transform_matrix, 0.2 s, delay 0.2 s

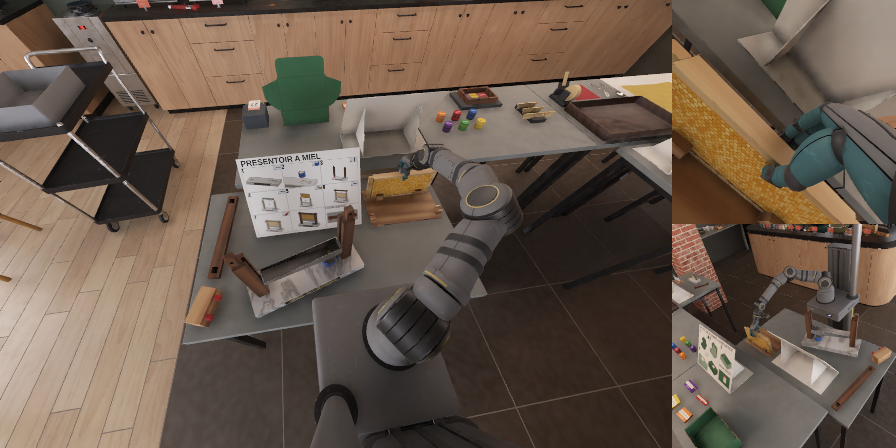R 618 -216 123, 0 0 -100, 100 0 0, 21, tips 13 22 105, 18 55 105, 4 55 105. Base. Camera 9 147 772, 54 -8 -84, -15 -99 0
matrix: -0.002 1.000 0.003 0.618 1.000 0.002 0.003 -0.216 0.003 0.003 -1.000 0.123; gripper: 0.021; thumb: 0.013 0.022 0.105; index: 0.018 0.055 0.105; middle: 0.004 0.055 0.105
base: 0.000 0.000 0.000

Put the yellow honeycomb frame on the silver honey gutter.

matrix: -0.002 1.000 0.003 0.617 1.000 0.002 0.003 -0.216 0.003 0.003 -1.000 0.136; gripper: 0.001; thumb: 0.016 0.048 0.095; index: 0.017 0.040 0.100; middle: 0.004 0.044 0.101
